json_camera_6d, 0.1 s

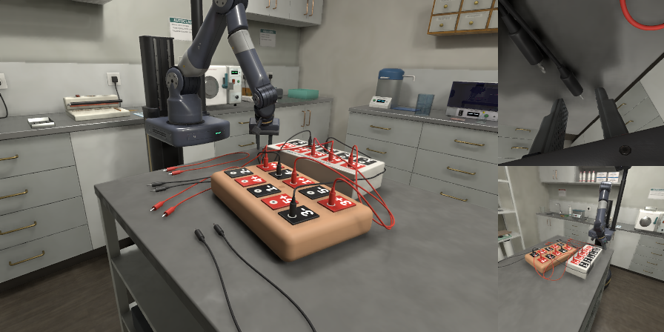R 60 -79 1121, 3 71 70, -100 -4 8, 34. Base. Camera 1170, 2 -94 -34
{"arm": {"position": [0.060, -0.079, 1.121], "rotation": [-0.084, 0.700, -0.709, -0.996, -0.041, 0.078], "gripper": 0.034}, "base": [0.000, 0.000, 0.000]}

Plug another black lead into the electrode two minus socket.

{"arm": {"position": [0.059, -0.080, 1.119], "rotation": [-0.090, 0.707, -0.701, -0.995, -0.039, 0.088], "gripper": 0.034}, "base": [0.000, 0.000, 0.000]}
